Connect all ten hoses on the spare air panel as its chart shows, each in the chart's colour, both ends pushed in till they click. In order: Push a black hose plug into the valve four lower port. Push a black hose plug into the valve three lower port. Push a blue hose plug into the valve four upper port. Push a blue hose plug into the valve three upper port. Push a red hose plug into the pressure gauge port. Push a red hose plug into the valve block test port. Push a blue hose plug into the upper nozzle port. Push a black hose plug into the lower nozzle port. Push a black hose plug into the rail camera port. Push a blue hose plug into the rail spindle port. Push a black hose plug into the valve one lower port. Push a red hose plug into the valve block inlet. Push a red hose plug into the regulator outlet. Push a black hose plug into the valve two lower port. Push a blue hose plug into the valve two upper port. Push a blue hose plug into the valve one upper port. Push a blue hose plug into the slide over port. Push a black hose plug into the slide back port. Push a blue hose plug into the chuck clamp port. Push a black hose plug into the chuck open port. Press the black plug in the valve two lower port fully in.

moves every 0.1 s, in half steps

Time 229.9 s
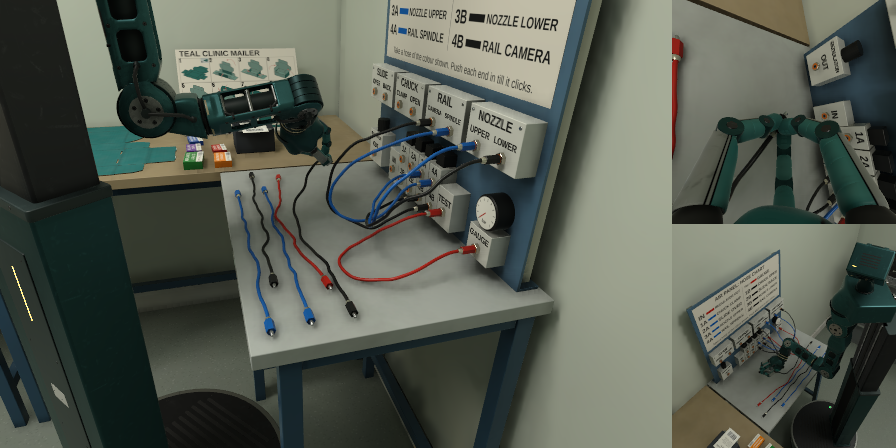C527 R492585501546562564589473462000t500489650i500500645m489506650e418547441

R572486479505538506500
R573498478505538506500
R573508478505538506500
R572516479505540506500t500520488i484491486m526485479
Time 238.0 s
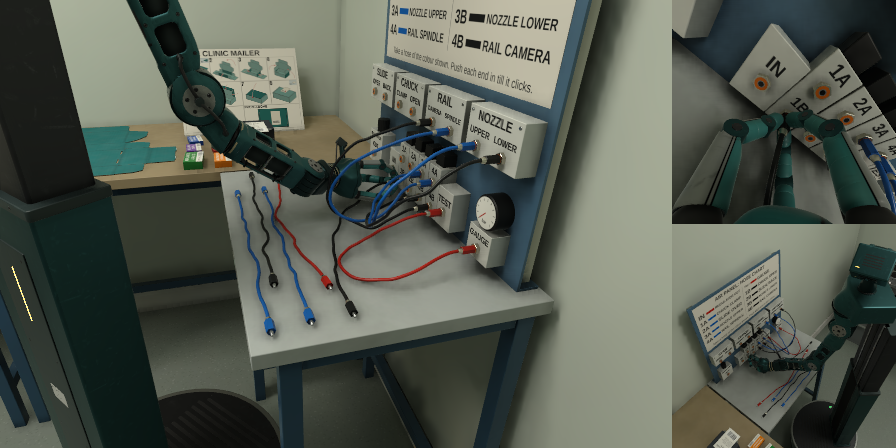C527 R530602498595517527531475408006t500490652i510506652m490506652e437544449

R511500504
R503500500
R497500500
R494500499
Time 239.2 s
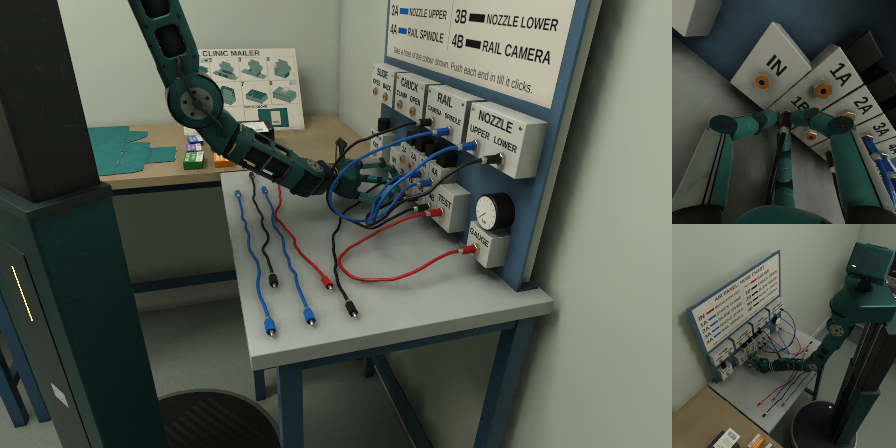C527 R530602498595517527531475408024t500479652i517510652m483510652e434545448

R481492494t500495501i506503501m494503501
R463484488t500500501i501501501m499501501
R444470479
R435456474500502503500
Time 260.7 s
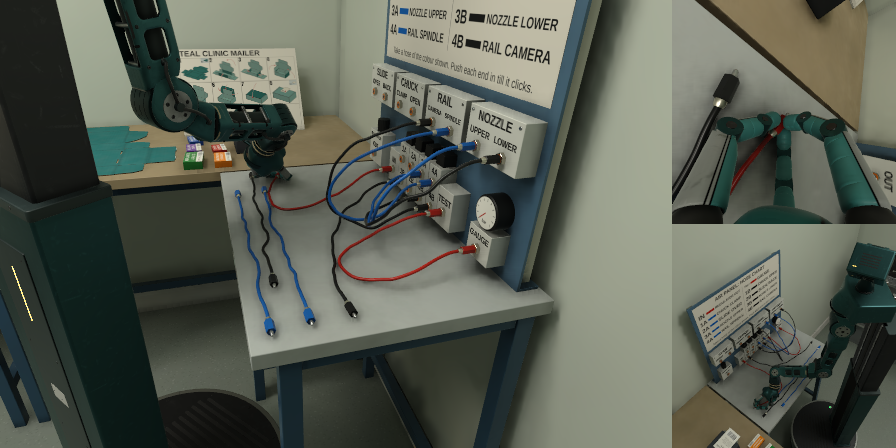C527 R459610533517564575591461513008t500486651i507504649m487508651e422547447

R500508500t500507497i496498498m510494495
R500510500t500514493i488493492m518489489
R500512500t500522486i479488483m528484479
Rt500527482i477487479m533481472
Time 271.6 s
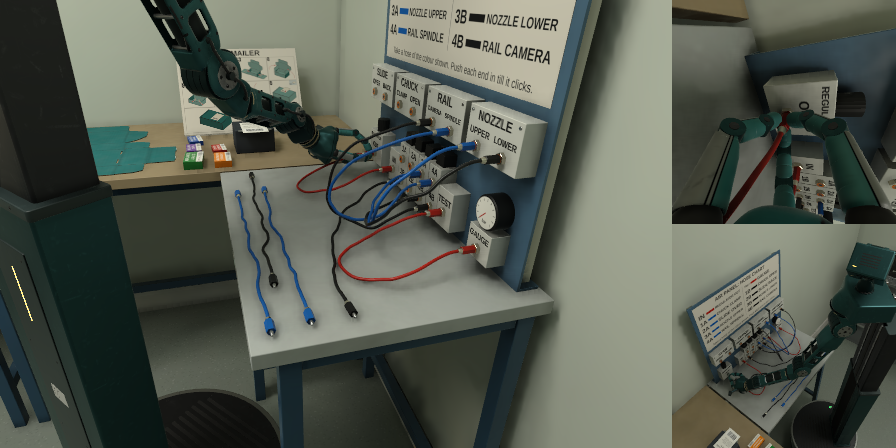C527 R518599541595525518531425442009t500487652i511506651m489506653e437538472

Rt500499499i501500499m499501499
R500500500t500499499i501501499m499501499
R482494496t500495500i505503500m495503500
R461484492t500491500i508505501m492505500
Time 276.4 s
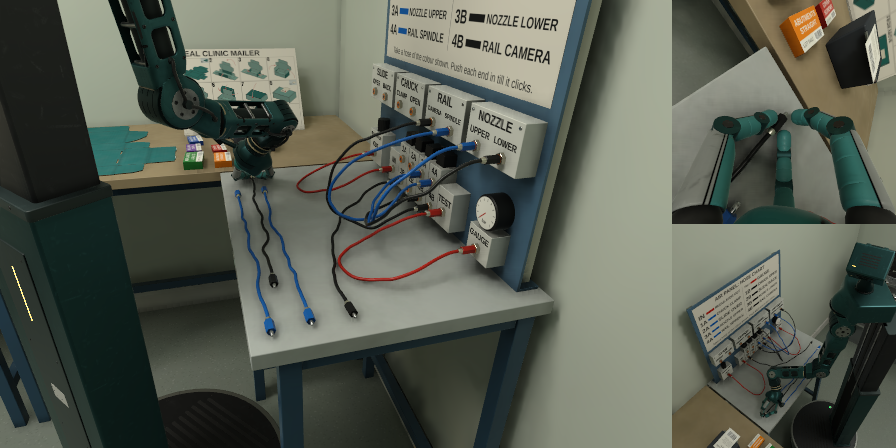C527 R442609531483564575577462551019t500483653i516509652m484509652e424546450

Rt500503498i496498498m504498498
R501506502t500509496i488493494m512493494
R501506502t500511494i486492491m515491491
R500506500t500509496i490494494m513493493
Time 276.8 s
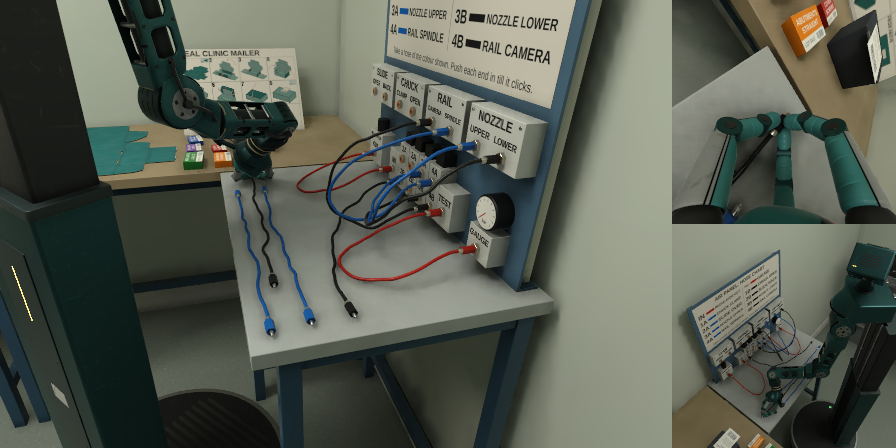C527 R442610531483564575577462551006t500486651i505503647m487507651e424546450

R500508500t500512494i492495495m516491490
Rt500521488i485491489m526485481
R500510500t500528481i477487479m533481471
Rt500529480i476486477m534480469
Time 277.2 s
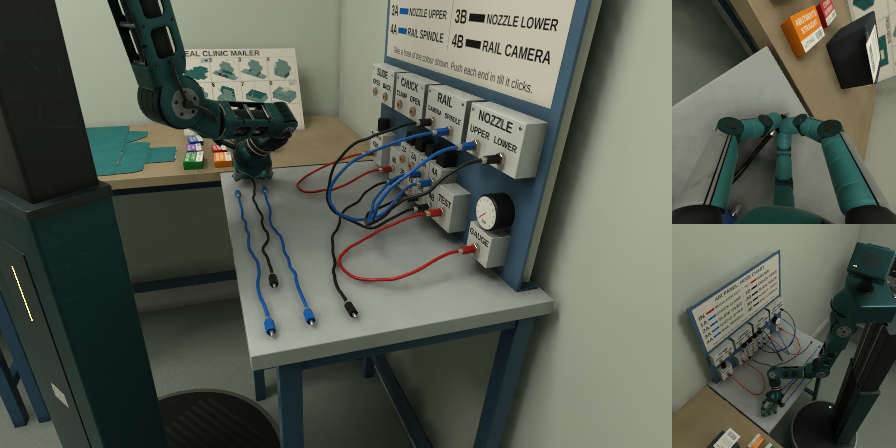C527 R442610531483563575577461550001t500488650i502501645m489506650e424546450

Rm533481470
Rt500527481i478487479
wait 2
R499510498
R499506498
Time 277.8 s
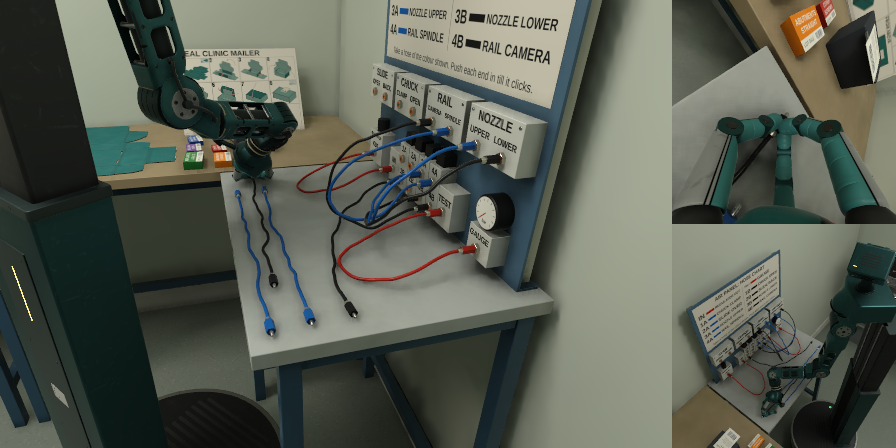C527 R442610531483564575577461550000t500489650i501501644m489506650e424546450

R500494497
R504482495497504500500
R513464488498516497500t500524484i481489483m531482473
R524454475496528495500t500519489i487492489m525485480
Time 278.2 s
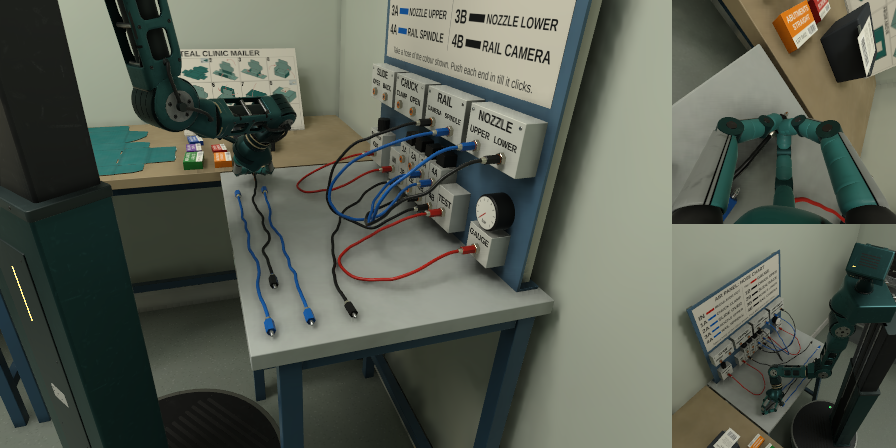C527 R444605529489566575580461545000t500489650i500500644m489506650e422547447

R538448464498536494500t500517490i488493491m524486482
R548450457498538494500t500520488i485491487m527484478
R557454452496538495500t500524485i482489483m530482474
R561460452496538495500t500526482i479488479m533480469
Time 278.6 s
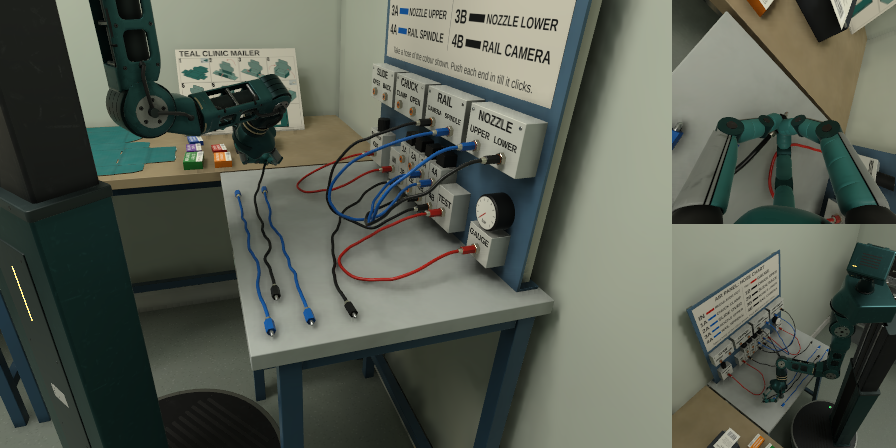C527 R455595520512567573588459523000t500489650i500500644m489506650e415547439

R563464450498538494500
R562466449497536492500
R564468449497536492500
R567470452495538494500
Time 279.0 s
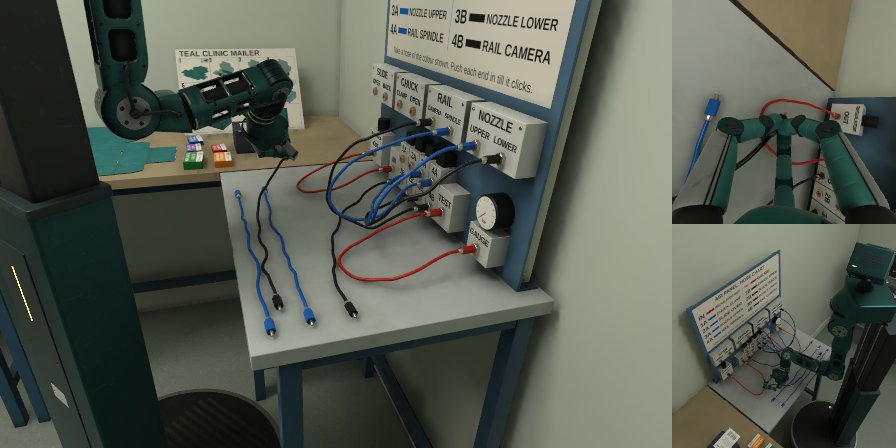C527 R469588509534568565589455501000t500489650i500500644m490506650e410547437

R571476454495538494500
R573480458497538492500
R577486460497538492500t500521487i484491486m528483476
R578492461496538495500t500517490i488493490m524486481
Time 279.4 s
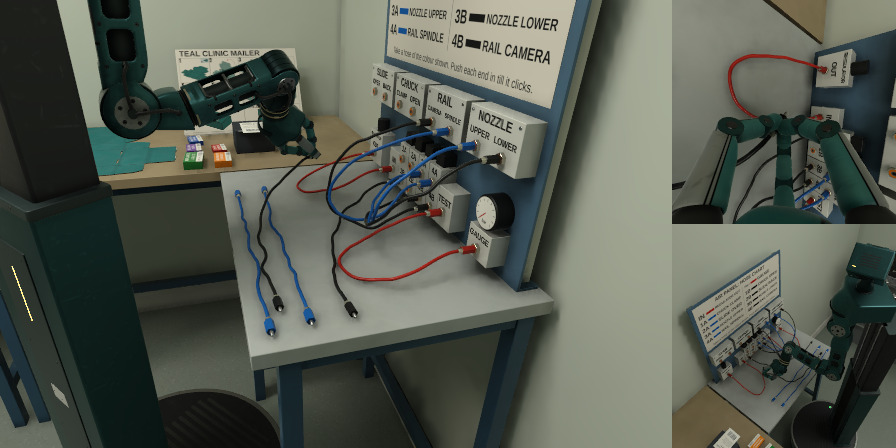C527 R485584500553568552584451478000t500489650i500500644m489506650e410547438

R578496461496538495500
R578500461495538494500
R580504463497536492500t500519489i486492488m526485479
R580506463497536492500
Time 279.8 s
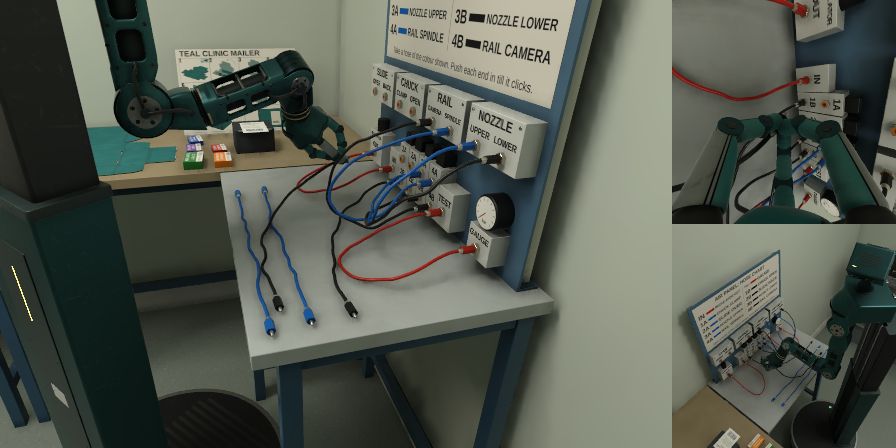C527 R502584491567566534574447458000t500489650i500500644m489506650e415547440

R581510464495538494500t500522486i483490485m529483475
R578514467495538494500t500525484i480489481m532481471
R575524474495538494500t500526482i479488479m533480468
R570534483495536494500
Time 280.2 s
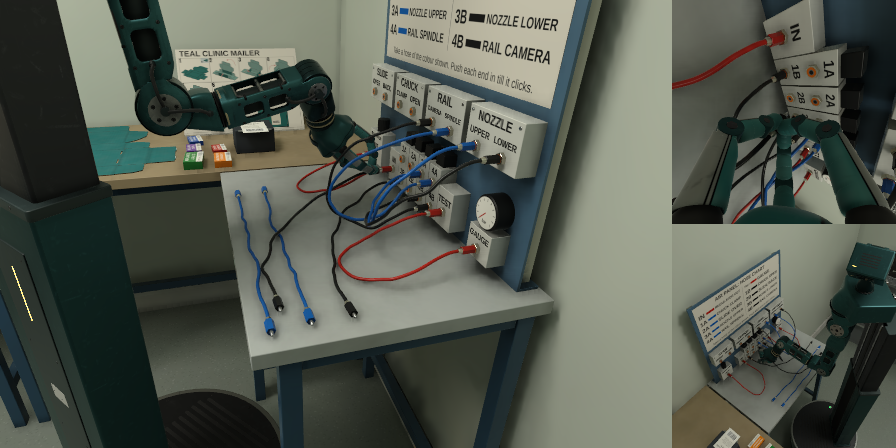C527 R519588484576564512558442442000t500489650i500500644m490506650e423547443

R555544496496530495500
R542548506499524496500
R533542510500514497500
R527532510
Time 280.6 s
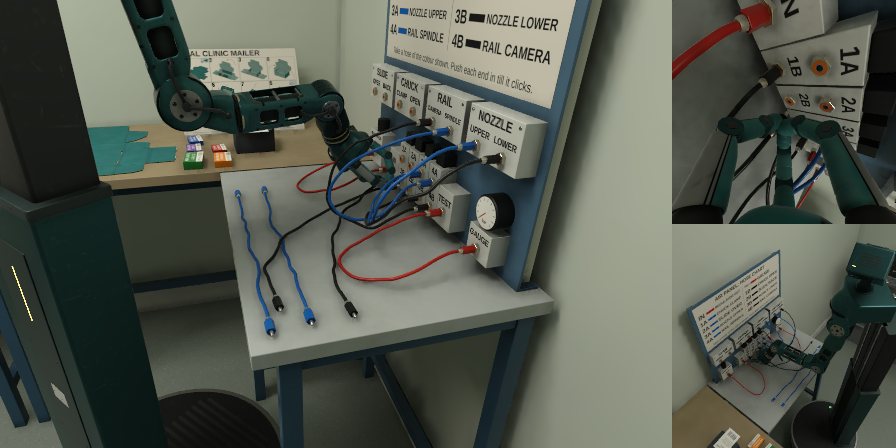C527 R528597485579562500547441435000t500489650i500500644m490506650e430546446

R518518507
R507508502
Rt500521487i484491485m528483475
Rt500517491i488493491m524485481
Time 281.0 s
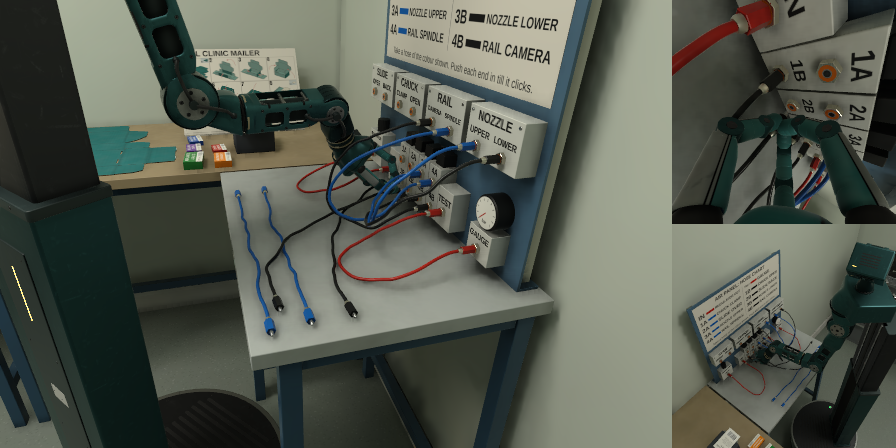C527 R530599485579562500547441435000t500489650i500500644m490506650e432545447

Rm524485481
Rt500517490i488493490m524485481
R501500502498502501500t500519489i487492489m525484480
R508498504498508504500
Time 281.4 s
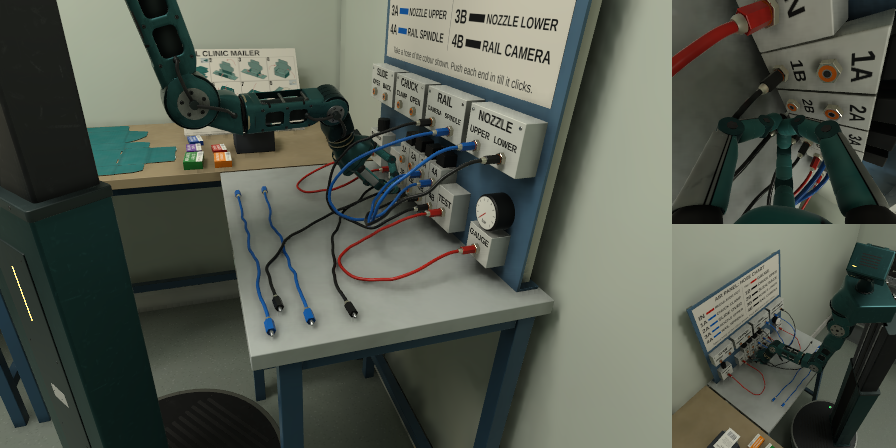C527 R530599485578562499547441435000t500489650i500500645m490506651e432545448

R513496508498514507500
R513498508499512506500
R514500505
R511500502
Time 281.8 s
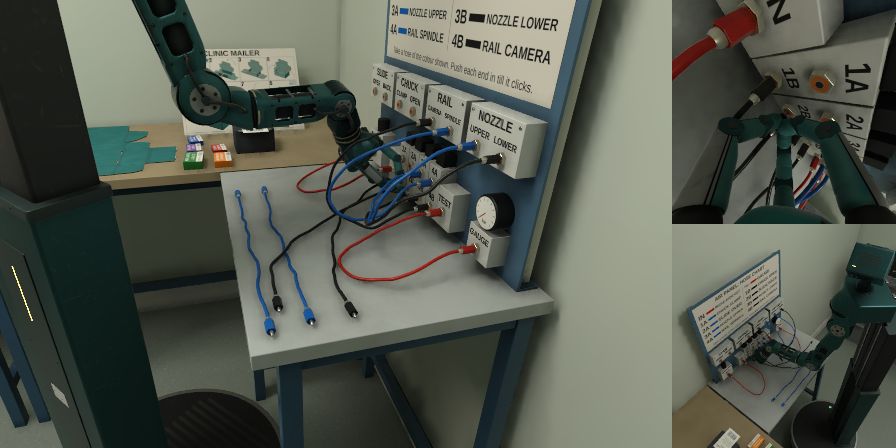C527 R532599486576565494544442432000t500489650i500500645m490506651e437544450

R512498503t500521488i485491487m527483477
R516498505t500524486i482490484m530481474
R519498506t500526483i479488480m533480469
R519498506t500528481i478487478m535479466
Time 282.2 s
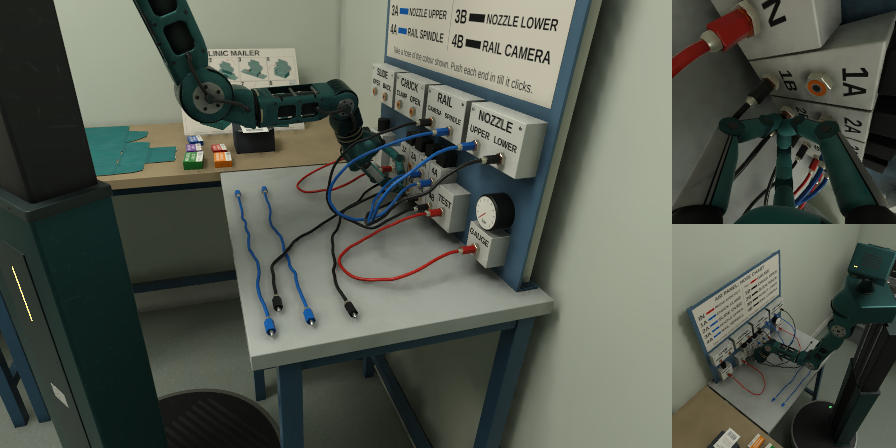C527 R533599486575565493545442432000t500489650i500500644m489506651e439543451

Rt500529480m535480467
hold
hold
R511498504t500525483i482489483m532481472
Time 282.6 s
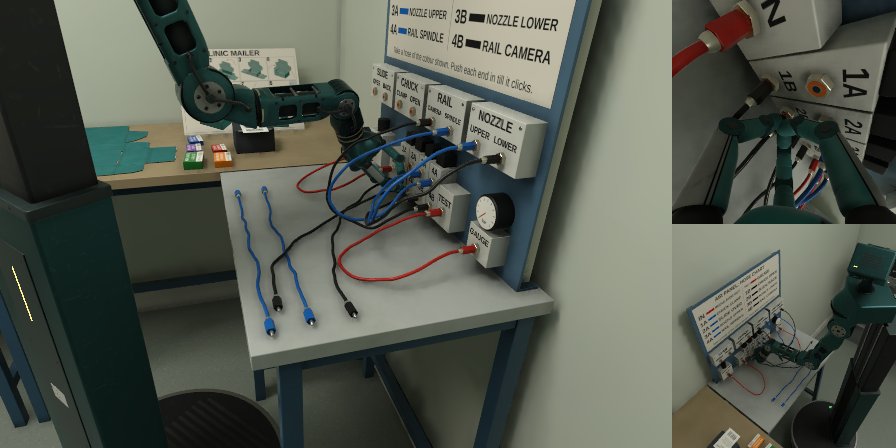C527 R534599486575565493545442432000t500489650i499500644m489506651e439543451

R507500502t500512493i495497496m518489487
Rt500496500i512507506m500500499
R507500502t500490502i519511508m492505502
R504500502t500489503m491505502
